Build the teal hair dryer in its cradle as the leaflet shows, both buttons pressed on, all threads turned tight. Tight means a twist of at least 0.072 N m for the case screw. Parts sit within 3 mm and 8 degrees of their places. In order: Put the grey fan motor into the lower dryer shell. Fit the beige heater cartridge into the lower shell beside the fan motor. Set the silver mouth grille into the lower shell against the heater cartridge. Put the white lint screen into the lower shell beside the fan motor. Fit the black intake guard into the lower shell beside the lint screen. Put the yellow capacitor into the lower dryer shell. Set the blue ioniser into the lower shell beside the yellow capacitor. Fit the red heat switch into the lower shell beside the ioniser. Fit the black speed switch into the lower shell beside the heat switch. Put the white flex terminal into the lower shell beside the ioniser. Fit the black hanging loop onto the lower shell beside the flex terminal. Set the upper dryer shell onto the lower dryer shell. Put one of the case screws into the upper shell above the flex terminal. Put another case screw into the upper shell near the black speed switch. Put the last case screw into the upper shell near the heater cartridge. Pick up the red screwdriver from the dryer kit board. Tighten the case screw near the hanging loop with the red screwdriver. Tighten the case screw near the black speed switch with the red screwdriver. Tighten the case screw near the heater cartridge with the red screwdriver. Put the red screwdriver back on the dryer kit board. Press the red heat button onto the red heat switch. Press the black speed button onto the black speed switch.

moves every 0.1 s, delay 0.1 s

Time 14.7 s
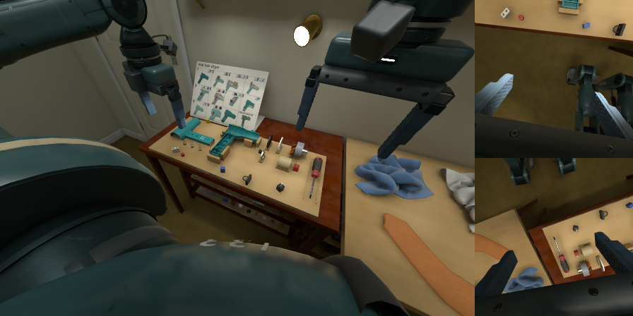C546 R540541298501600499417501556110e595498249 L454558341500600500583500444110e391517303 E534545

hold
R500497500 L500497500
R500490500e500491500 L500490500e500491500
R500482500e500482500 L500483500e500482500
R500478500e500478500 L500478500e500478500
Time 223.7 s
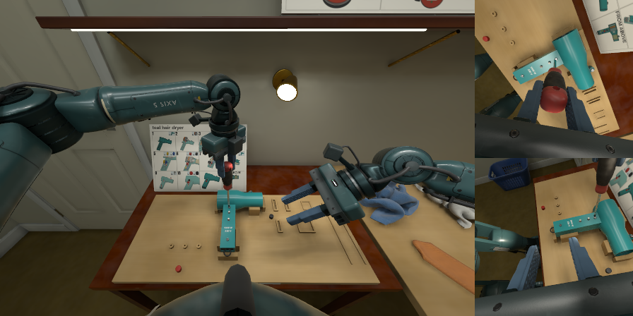C539 R528581301423564501501500600042e630544256 L493580333499600499564502577031e422527307 E500538

hold
hold
L500502501
L501505502500501500500
L500504502500509500500
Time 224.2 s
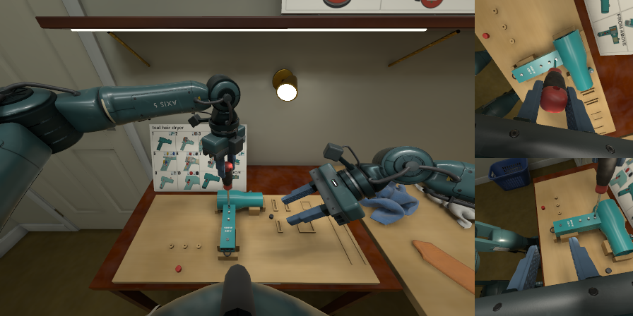C539 R528581301423564501501500600042e630544256 L492580333499600499562502578031e422527307 E500538

L500502501500516500500
L499501501500512500500
hold
L500501500501501500500
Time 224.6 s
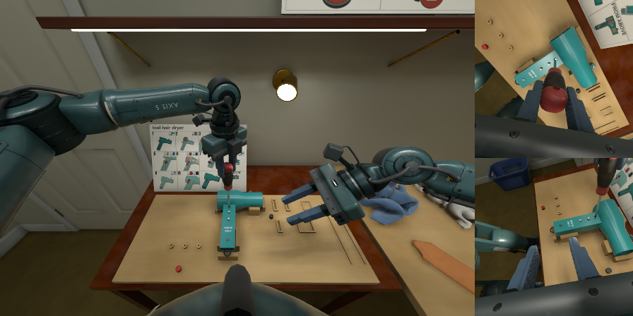C539 R528581301423564501501500600042e630544256 L493581333499600499574502567031e423528307 E500538

hold
hold
L499501501500521500500e500499500
L499501502500543500500
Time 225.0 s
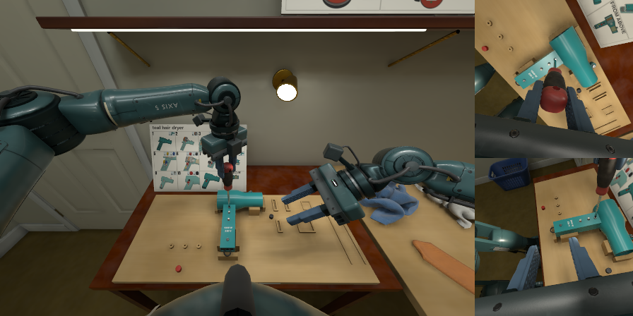C539 R528581301423564501501500600042e630544256 L493581333499600499577502563031e423528307 E500538

L499501502500551500500
L499501502500548500500
L499501502500530500500
L499501501501511500500
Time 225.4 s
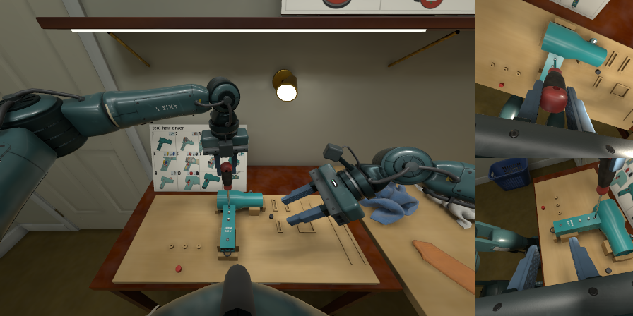C539 R528581301423564501501500600042e630544256 L492581334498600499600502504031e423530308 E500538

hold
hold
L500501501501519500500
L500501502501539500500
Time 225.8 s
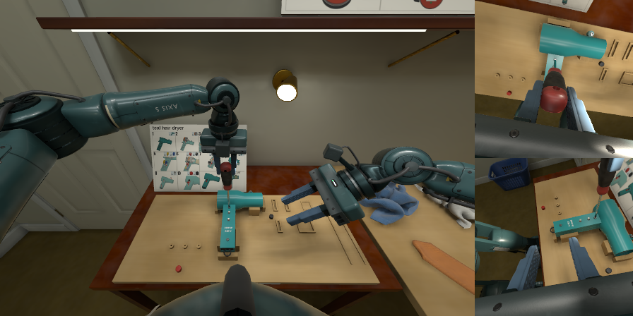C539 R528581301423564501501500600042e630544256 L492581334499600499600501490031e422531308 E500538

L500501502501547500500
L500500502501545500500e500501500
L500498502501528500500
L500496501501506500500
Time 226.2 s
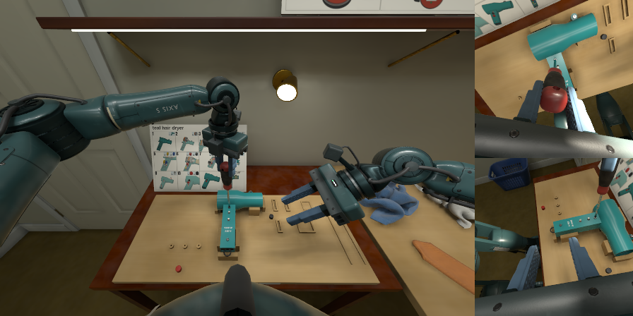C539 R528581301423564501501500600042e630544256 L492581334499600499574500433031e422531308 E500538

L499495500501479501500
L500496498500457501500
L501499498499446500500
L500500499500444500500e500494499
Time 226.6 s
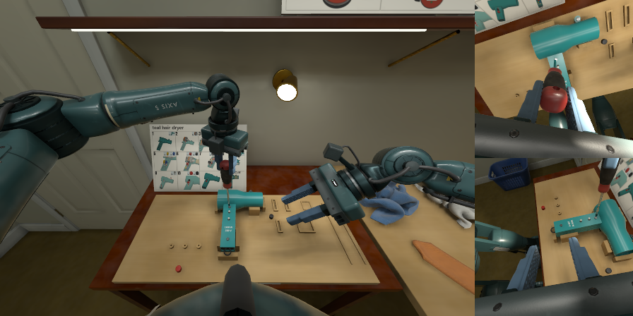C539 R528581301423564501501500600042e630544256 L492580334498600500591501458031e423530308 E500538

L500500498500445500500
L501500497500445500500
L501500499500444500500
L502500499500448500500
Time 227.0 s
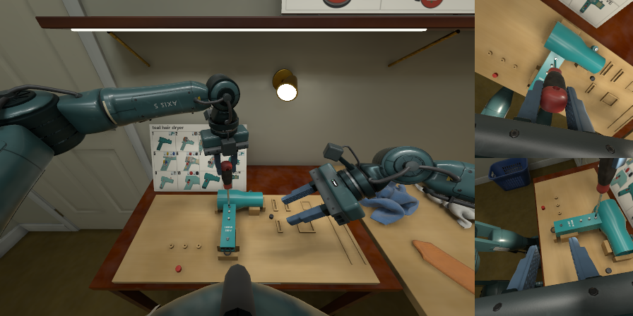C539 R528581301423564501501500600042e630544256 L492580334498600499591502540031e422528307 E500538

L502499499500468500500
L501500500500489500500
L500500500
hold
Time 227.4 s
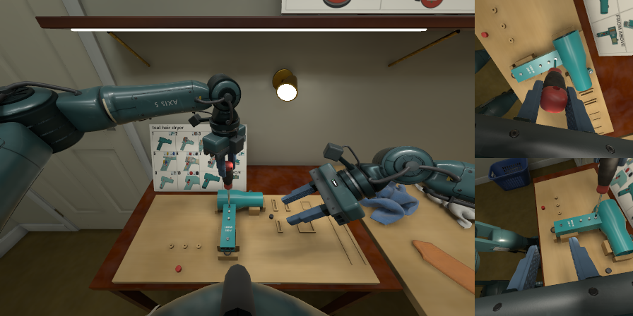C539 R528581301423564501501500600042e630544256 L493580333499600499561502579031e423527307 E500538

hold
L499503500
L499505501500501500500
L499504501500510500500e500499500
